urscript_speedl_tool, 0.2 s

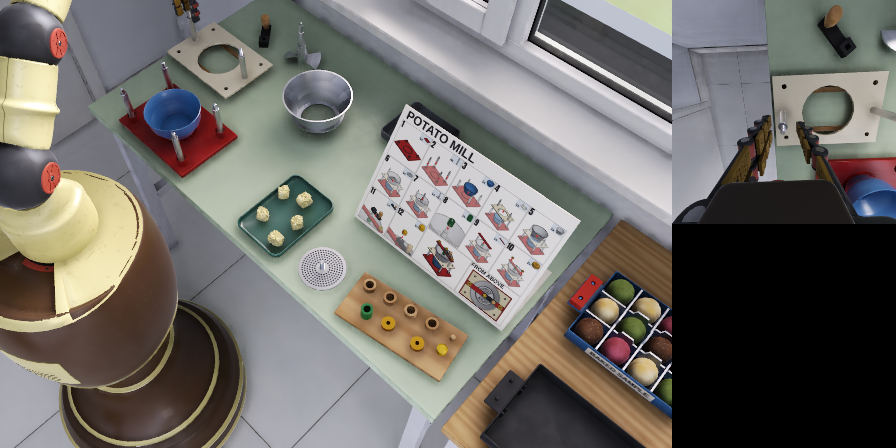R -393 1134 1384, -1 100 -1, 72 0 -70, 40. Base. Camera 1254, 0 85 53, 100 0 0

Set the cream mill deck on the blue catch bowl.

speedl(in_tool([0.001, -0.001, 0.125, 0.00, 0.00, 0.00]), a=5)
rq_move(178)
set_base([0.000, 0.000, 0.00])
